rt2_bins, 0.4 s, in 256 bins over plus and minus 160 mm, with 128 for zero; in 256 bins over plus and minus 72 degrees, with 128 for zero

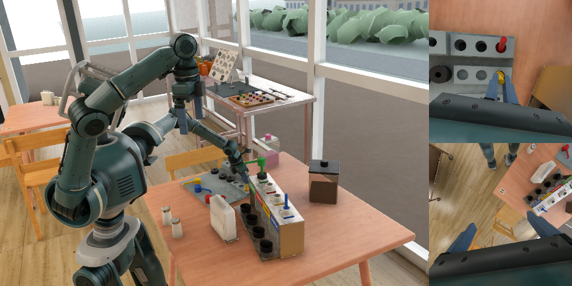R 406 -94 1466, 0 0 -100, 0 100 0, 110. L 362 620 891, 26 21 -94, 63 -77 1, 11. Base. Camera 788 -996 1804, -31 87 -38, 95 30 -8

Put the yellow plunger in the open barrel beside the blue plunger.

0 128 128 128 128 128 128 0 128 128 134 128 128 128 238 128 128 128
